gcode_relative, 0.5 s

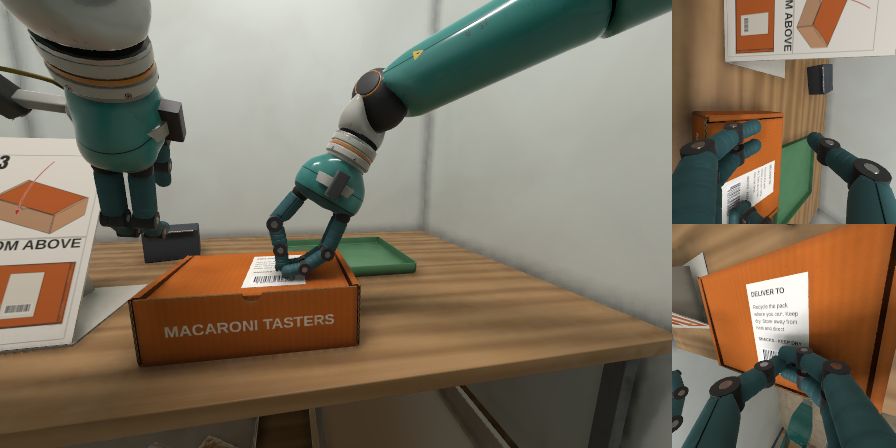R 527 67 97, -8 50 -86, 13 -85 -50, 0, tips 0 -6 145, 12 3 146, -12 3 146. L 496 211 182, 69 33 -64, 65 11 75, 50, tips 0 34 146, 12 -33 147, -12 -33 147. Base. Head 1 10. Camera 194 1 208, 98 1 -18, 1 -100 0

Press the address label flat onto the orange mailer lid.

T1 G91 G1 X26.7 Y3.3 Z14.5
